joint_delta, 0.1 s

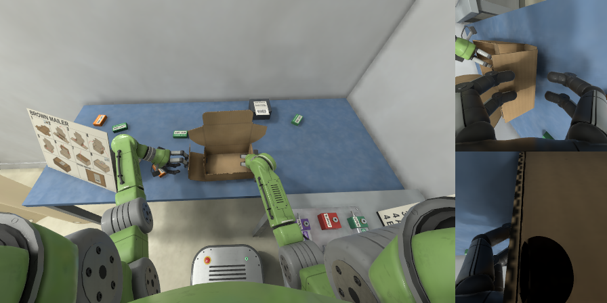R joints -10 -30 57 66 10 -65 -60, 557 -140 22, 61 0 -79, 0 100 0, 6, tips 19 -8 127, 18 13 127, -18 15 128, -18 -7 129. L joints 22 -7 65 30 89 -128 -60, 498 188 71, 3 -71 -70, -3 70 -71, 47, tips 18 31 131, 18 -32 130, -18 -31 131, -18 31 131. Torso joints 737. Base. Head -2 56. Camera 101 -1 772, 56 -2 -83, -3 -100 0

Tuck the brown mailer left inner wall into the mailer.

R499497484501484533495495t500503498i500492496m500491495r500514492 L466494508503530518523499t500500500i500500501m500500500r500500500
